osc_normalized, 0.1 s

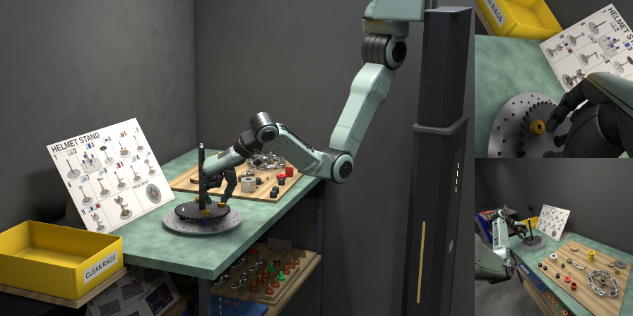R 395 524 96, 15 -14 -98, 88 48 7, 12, tips 13 34 147, 27 77 149, 8 53 77, -14 51 69. Camera -607 2163 763, 47 -84 -27, -87 -49 0

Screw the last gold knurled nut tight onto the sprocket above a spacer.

[-0.010, -0.137, 0.008, -0.008, -0.015, 0.018, 0.68, 0.008, -0.003, 0.003, -0.010, 0.004, 0.003, 0.000, -0.001, 0.018, 0.000, -0.004, 0.015]
